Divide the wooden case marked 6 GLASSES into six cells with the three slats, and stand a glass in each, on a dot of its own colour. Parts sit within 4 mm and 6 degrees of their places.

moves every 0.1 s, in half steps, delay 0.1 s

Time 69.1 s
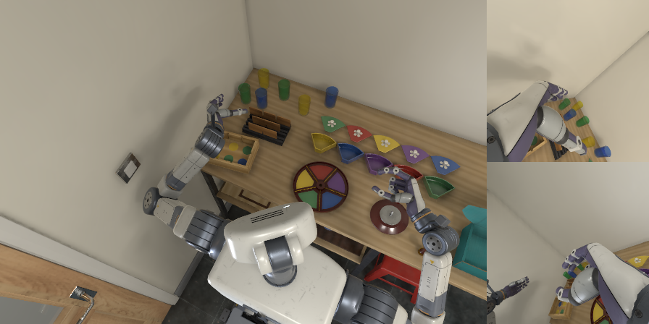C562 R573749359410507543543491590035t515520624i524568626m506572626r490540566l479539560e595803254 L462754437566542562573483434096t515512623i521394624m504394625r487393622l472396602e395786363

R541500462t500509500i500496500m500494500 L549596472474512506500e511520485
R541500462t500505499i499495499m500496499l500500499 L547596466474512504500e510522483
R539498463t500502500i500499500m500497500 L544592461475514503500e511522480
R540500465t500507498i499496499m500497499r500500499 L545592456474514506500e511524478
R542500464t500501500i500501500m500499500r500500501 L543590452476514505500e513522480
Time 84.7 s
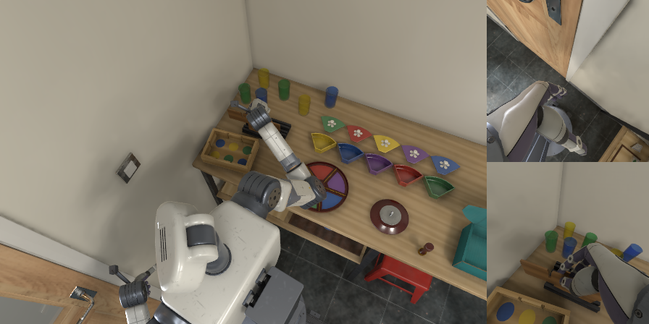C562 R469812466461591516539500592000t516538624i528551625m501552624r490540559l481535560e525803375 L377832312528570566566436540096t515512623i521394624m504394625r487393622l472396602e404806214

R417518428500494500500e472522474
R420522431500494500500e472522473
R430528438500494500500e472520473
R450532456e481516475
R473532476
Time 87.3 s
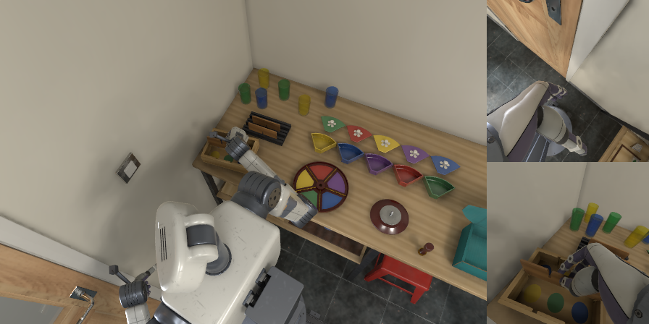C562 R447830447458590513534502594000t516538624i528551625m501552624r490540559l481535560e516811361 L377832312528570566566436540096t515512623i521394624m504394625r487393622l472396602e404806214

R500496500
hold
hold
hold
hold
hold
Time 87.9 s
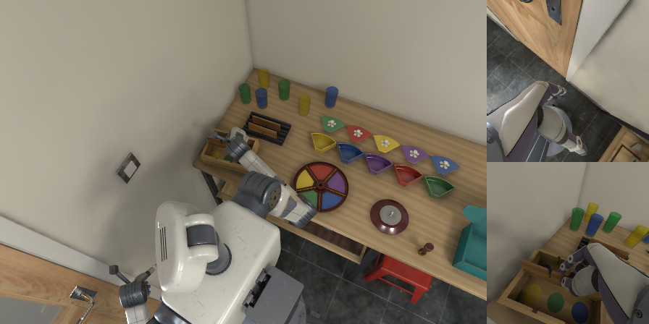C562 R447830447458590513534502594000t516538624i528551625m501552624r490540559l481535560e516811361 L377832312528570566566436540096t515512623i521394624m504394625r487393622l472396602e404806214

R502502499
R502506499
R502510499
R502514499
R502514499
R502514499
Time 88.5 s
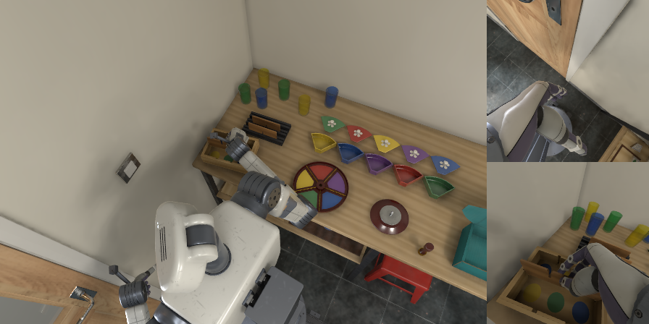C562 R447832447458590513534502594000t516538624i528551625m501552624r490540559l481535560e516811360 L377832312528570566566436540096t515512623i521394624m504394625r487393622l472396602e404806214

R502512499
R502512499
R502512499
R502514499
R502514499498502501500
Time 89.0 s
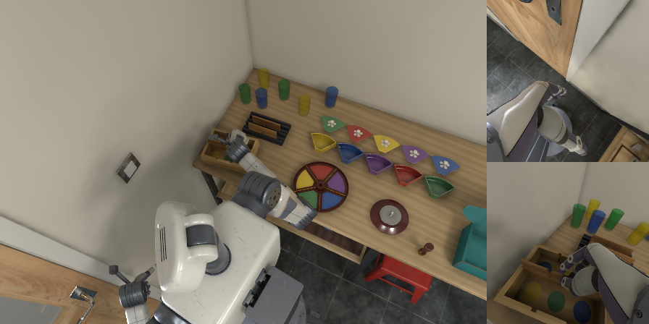C562 R447835447458590513534502594000t516538624i528551625m501552624r490540559l481535560e516812359 L377832312528570566566436540096t515512623i521394624m504394625r487393622l472396602e404806214

R502512499
R502508499
hold
hold
hold
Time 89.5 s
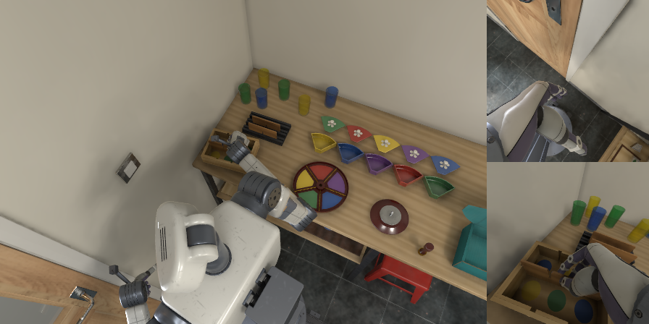C562 R447838446458590513535503594000t516538624i528551625m501552624r490540559l481535560e516812358 L377832312528570566566436540096t515512623i521394624m504394625r487393622l472396602e404806214

Rt502521492i495490496m502492496l500500501
Rt500505498i499498499m501498499l500500501
Rt500499500i500502500m500501500l501500500
Rt500497500i501504500m499504500l501500500
Rt500495500i501508500m499507500r500500501l500501500
Rt500494500i498510500m501510501r500500502
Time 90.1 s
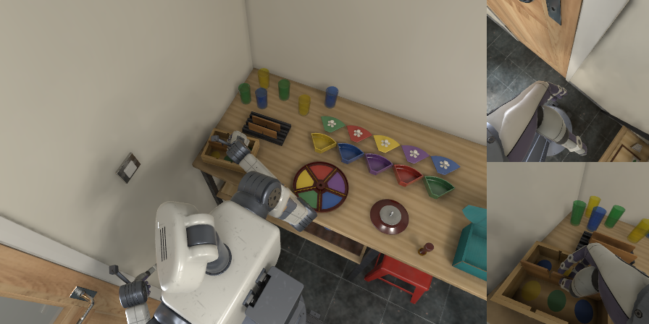C562 R447838446458590513535503594003t516536625i528553625m501554624r490540559l481535560e516812358 L377832312528570566566436540096t515512623i521394624m504394625r487393622l472396602e404806214

Rt500497500i498507500m503506501
Ri497503501m504502501r500500502l500501500
R500496500i497500500m504500500r500500502l500501500
R500482500t499501500r500500502l500501500
R503464501499500498500r500500502l500501500
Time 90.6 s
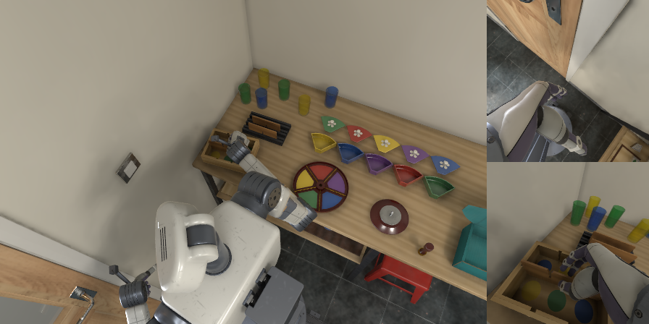C562 R447837446458590513535503594016t516531625i525562626m505562626r490540562l480536560e516812358 L377832312528570566566436540096t515512623i521394624m504394625r487393622l472396602e404806214

R511454506r500500502l500501500
R529454512499502496500r500500502l500501500e518488527
R557466523498504490500r500500502l500501500
R579476531497504486500l500501500
R590488537497504486500l500501500
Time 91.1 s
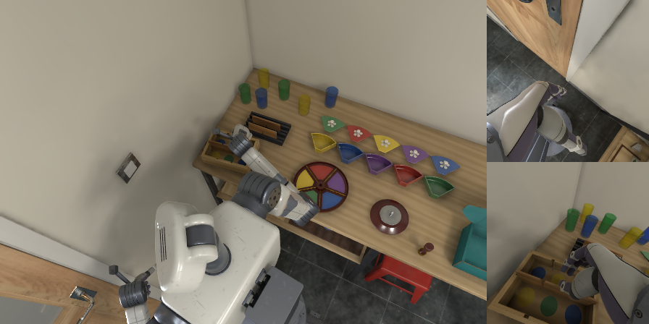C562 R453828449462592513536503593015t515532625i524561625m506562625r490540565l479537561e519810363 L377832312528570566566436540096t515512623i521394624m504394625r487393622l472396602e404806214

R596496539496506484500
R594502540496506484500l500501499e543472515
R594504540496506484500
R588508536497504486500
R577508531497504488500
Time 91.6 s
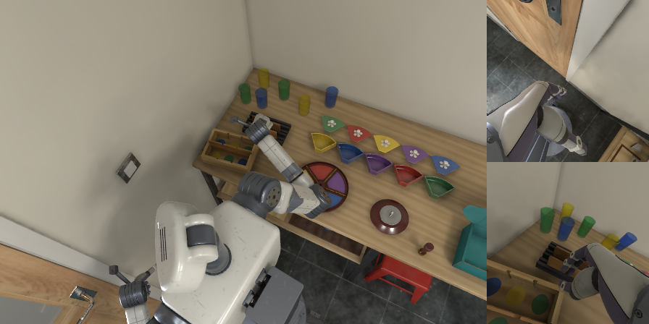C562 R477827458474596510541501591015t515532625i524561625m506562625r490540565l479539560e529803367 L377832312528570566566436540096t515512623i521394624m504394625r487393622l472396602e404806214

R559506524498504490500
R536504516498502494500
R516502507
R505500502499500498500
hold
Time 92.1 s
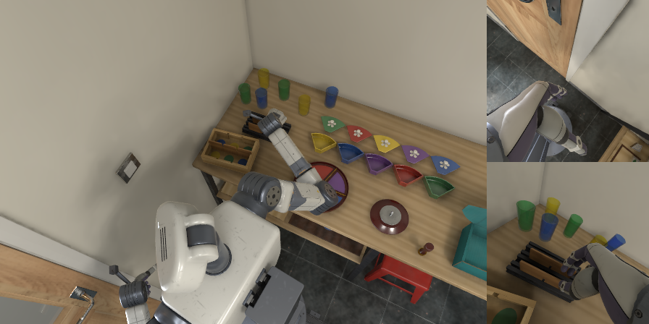C562 R491828464481598509543500590015t515532625i524561625m506562625r490540565l479539560e533800368 L377832312528570566566436540096t515512623i521394624m504394625r487393622l472396602e404806214

hold
R496512501
R493524503
R491534504
R493534503e495506498
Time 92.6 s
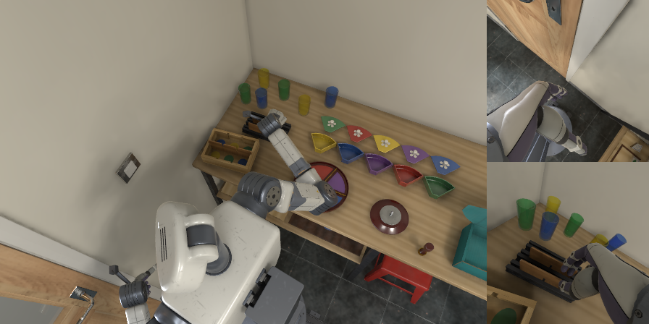C562 R490830464481598509543500590015t515532625i524561625m506562625r490540565l479539560e533801368 L377832312528570566566436540096t515512623i521394624m504394625r487393622l472396602e404806214

R493532503e495504498
R494528502e495504498
R496516501
R498508501
hold
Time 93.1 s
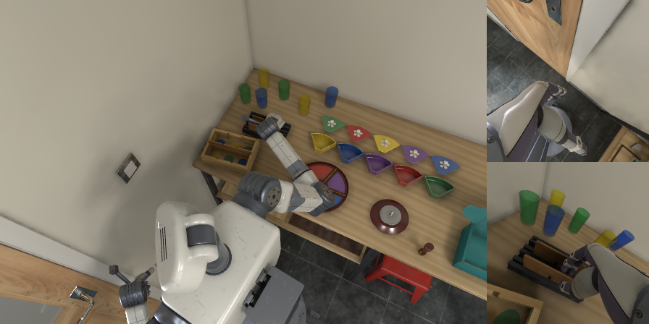C562 R489838465482598508543500590015t515532625i524561625m506562625r490540565l479539560e531802368 L377832312528570566566436540096t515512623i521394624m504394625r487393622l472396602e404806214

hold
Rt500506500i500496500m500495500
hold
Rt500506500i500496500m500495500
Rt500505500i500496500m500495500
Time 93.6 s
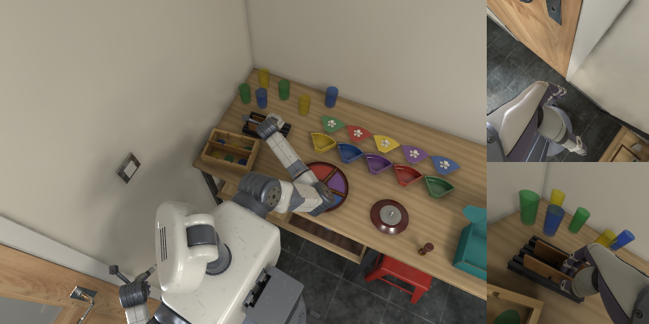C562 R489838465481598509543500590008t515536625i524558625m506558625r490540565l479539560e531802368 L377832312528570566566436540096t515512623i521394624m504394625r487393622l472396602e404806214

Rt500505500i500496500m500495500
Rt500502500i500496500m500497500
Rt500504499i499500500
Rt502516494i498495498m500494496r500500499l500500499
Rt503527488i497490495m499488493r500500497l501500497
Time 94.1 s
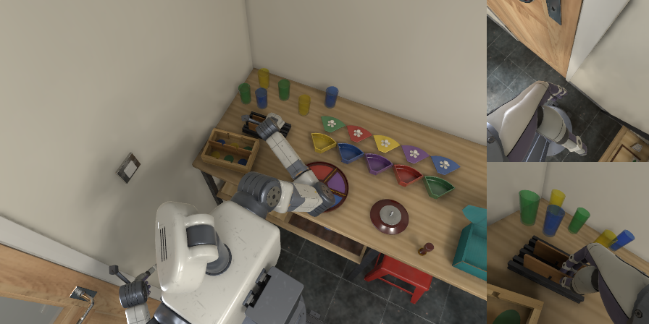C562 R489838465481598509543500590001t515538625i524555626m506555626r490540565l479539560e531802368 L377832312528570566566436540096t515512623i521394624m504394625r487393622l472396602e404806214

R500500500t504533483i497485493m499484491
Rr500500497l501500497
Rm500484491r500500497l501500497
hold
Rt504531484r500500497l500500498
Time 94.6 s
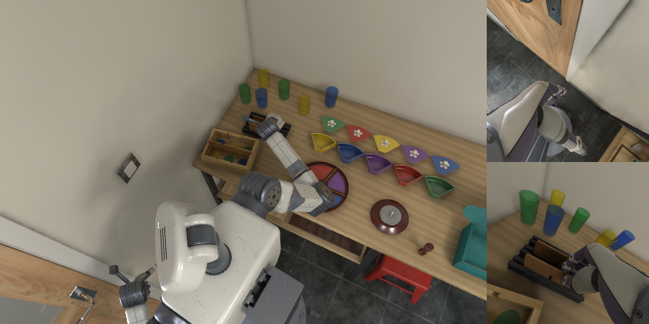C562 R489838465481598509543500590000t515542624i524555625m503554625r491540561l479539556e531802368 L377832312528570566566436540096t515512623i521394624m504394625r487393622l472396602e404806214

Rr499500497l500500498
Rl501498503
hold
hold
Rl502499503
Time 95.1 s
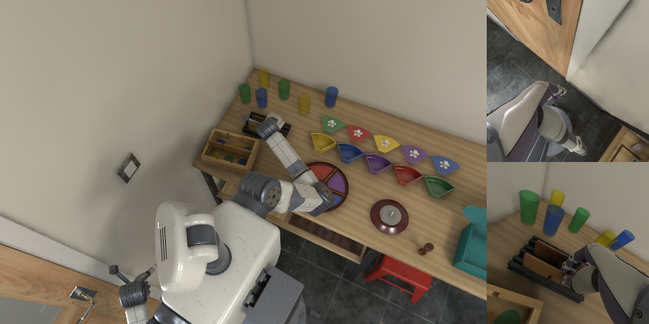C562 R489838465481598509543500590000t516542624i525555625m508554625r490540558l480537556e531802368 L377832312528570566566436540096t515512623i521394624m504394625r487393622l472396602e404806214

Rl502499503
Rl502499503
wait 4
R500482500
R500460500
R497430499500496500500
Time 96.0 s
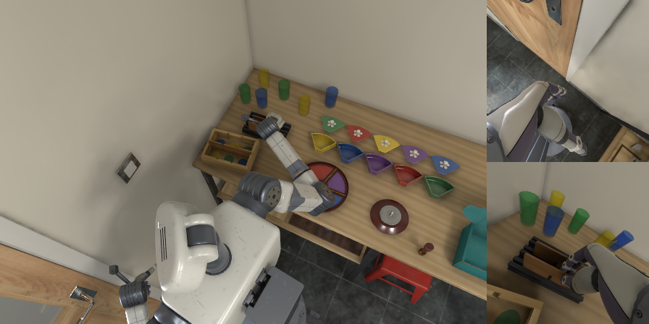C562 R489835465481598509543500590000t516542624i525555625m508554625r490540558l481535560e531802368 L377832312528570566566436540096t515512623i521394624m504394625r487393622l472396602e404806214

R494414496500490500500
R487414494500480500500e526472528
R481428490500472500500e529468525
R477446490500464500500
R475462491500462500500
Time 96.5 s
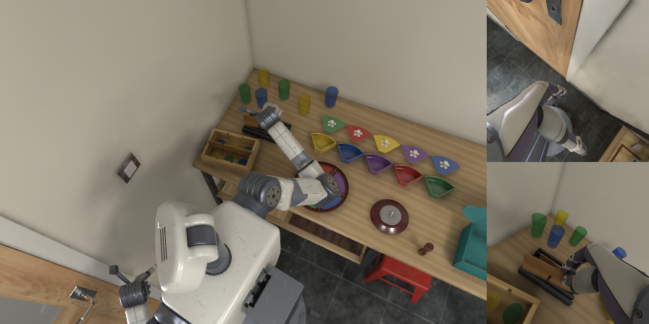C562 R486816463480598506528500596000t516542624i525555625m508554625r490540558l481535560e536796373 L377832312528570566566436540096t515512623i521394624m504394625r487393622l472396602e404806214

R475478491500460500500
R474486489500462500500
R474490489500462500500
R474492489500462500500
R476496488498462501500
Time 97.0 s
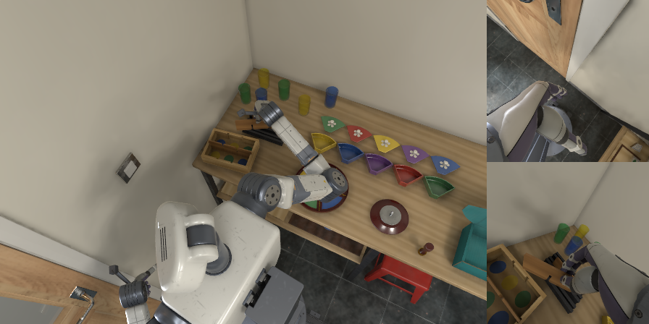C562 R479811460480598499494500600000t516542624i525555625m508554625r490540558l481535560e541791376 L377832312528570566566436540096t515512623i521394624m504394625r487393622l472396602e404806214

R474496489498460501500
R475494491501460502500
R475494491501462502500
R474494489500462500500
R474496489500462500500
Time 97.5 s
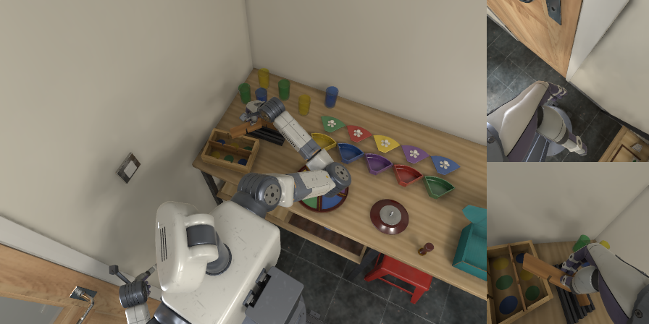C562 R472810457481598492460500592000t516542624i525555625m508554625r490540558l481535560e544787379 L377832312528570566566436540096t515512623i521394624m504394625r487393622l472396602e404806214

R474496489500462500500
R474496489500462500500
R474496489500462500500
R474496489498462501500
R474496489498460501500e497478531
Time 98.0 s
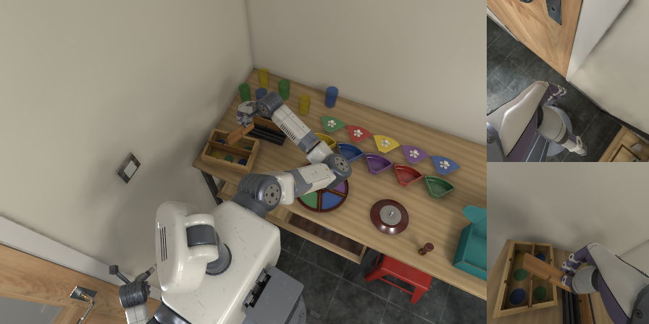C562 R466809454486598486432500573000t516542624i525555625m508554625r490540558l481535560e544782385 L377832312528570566566436540096t515512623i521394624m504394625r487393622l472396602e404806214

R474498489500460500500e496478532
R474502489500462500500
R474508489500462500500
R474518489500466500500
R478530489500470500500
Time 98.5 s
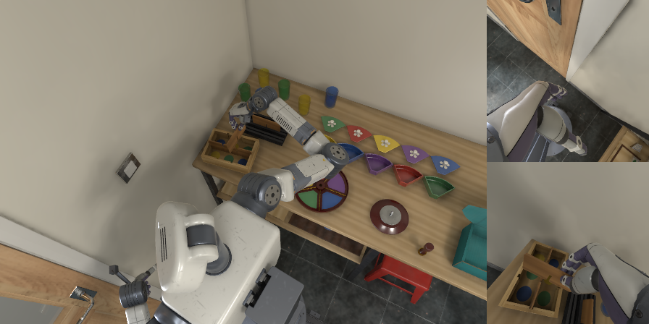C562 R459810451491598482411500546000t516542624i525555625m508554625r490540558l481535560e542778393 L377832312528570566566436540096t515512623i521394624m504394625r487393622l472396602e404806214

R484536493498480501500
R492536497498488501500
R497524499
hold
hold
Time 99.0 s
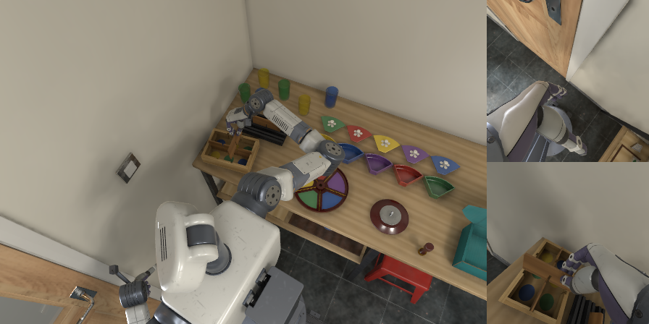C562 R456817450494598480406501533000t516542624i525555625m508554625r490540558l481535560e539778396 L377832312528570566566436540096t515512623i521394624m504394625r487393622l472396602e404806214

hold
R500502500503500501500
R500508500
R500512500503502501500
R500512500
R500512500
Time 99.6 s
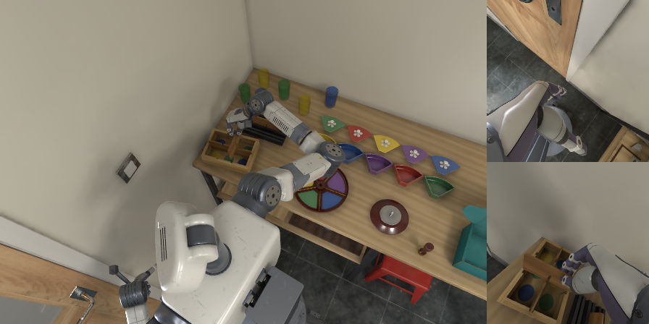C562 R456818450493598482406499534000t516542624i525555625m508554625r490540558l481535560e540779394 L377832312528570566566436540096t515512623i521394624m504394625r487393622l472396602e404806214

R498512501
R498512501
R500512500
R500512500
R499512498
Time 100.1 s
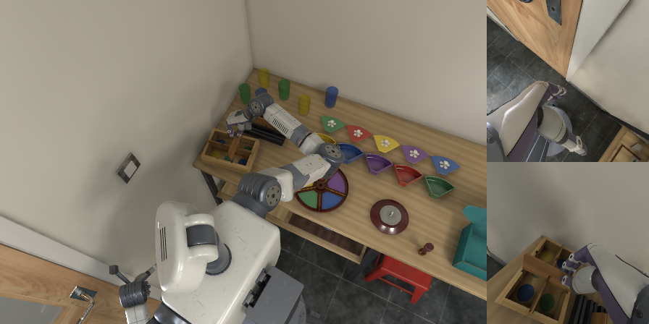C562 R456822450493598482406499534000t516542624i525555625m508554625r490540558l481535560e539780394 L377832312528570566566436540096t515512623i521394624m504394625r487393622l472396602e404806214

R499512498
R500512500
R501512502
R500512500
R500512500
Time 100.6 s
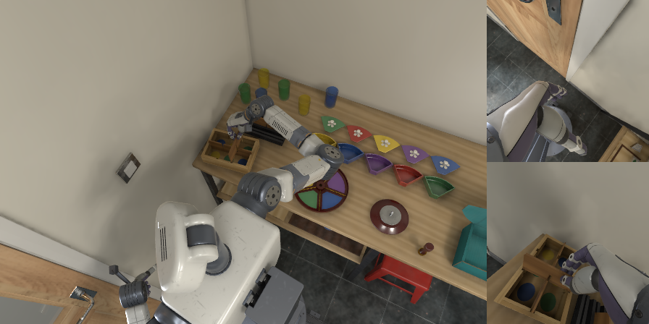C562 R456825450493598482406499534000t516542624i525555625m508554625r490540558l481535560e539781393 L377832312528570566566436540096t515512623i521394624m504394625r487393622l472396602e404806214

R500512500
R500512500
R500512500
R500512500
R500512500
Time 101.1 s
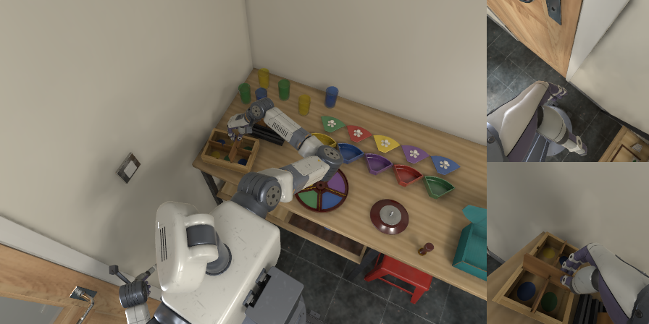C562 R456828450493598482406499534000t516542624i525555625m508554625r490540558l481535560e538782393 L377832312528570566566436540096t515512623i521394624m504394625r487393622l472396602e404806214

R500512500
R500512500
R500512500
R500512500
R500512500
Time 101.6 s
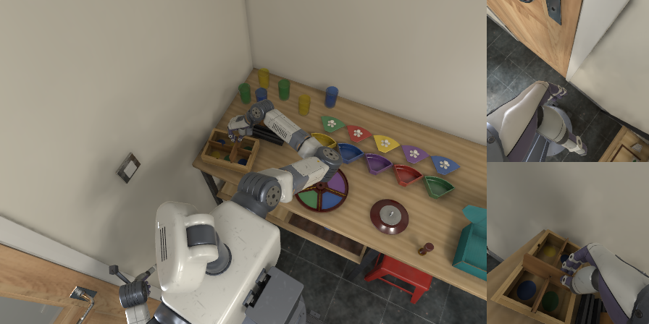C562 R456831450493598482406499534000t516542624i525554625m508554625r490540558l481535560e538783392 L377832312528570566566436540096t515512623i521394624m504394625r487393622l472396602e404806214

R500512500
R500512500
R500512500
R500512500
R500512500
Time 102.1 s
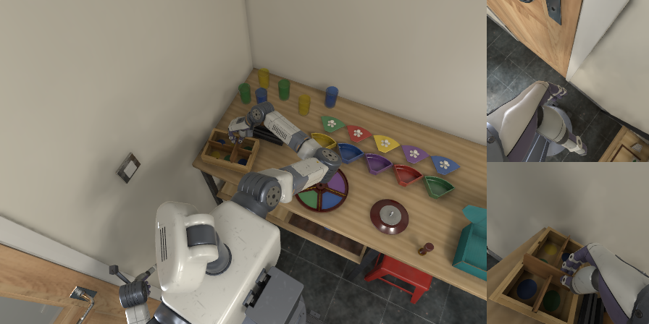C562 R456834450493598482406499534000t516542624i525554625m508554625r490540558l481535560e537784392 L377832312528570566566436540096t515512623i521394624m504394625r487393622l472396602e404806214

R500512500
R500512500
R500508500
R500504500
hold
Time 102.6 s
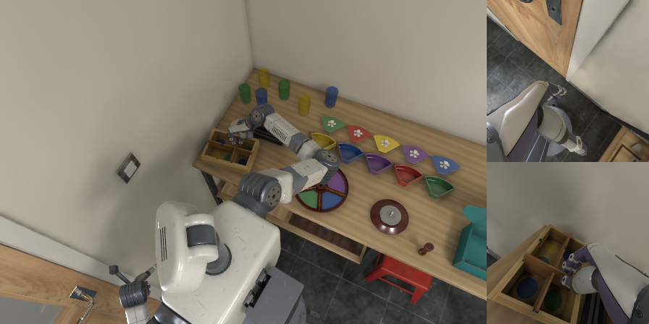C562 R456837450493598482406499534000t516542624i525554625m508554625r490540558l481535560e536785391 L377832312528570566566436540096t515512623i521394624m504394625r487393622l472396602e404806214

hold
Rt502528486i496487494m497486492l500499501
Rt501513495i498494498m499493497
Rt500499500i500501500m502500500l500501500
Rt501498500i501503500m503502500l500501499
Rt500496500i501504500m501504500
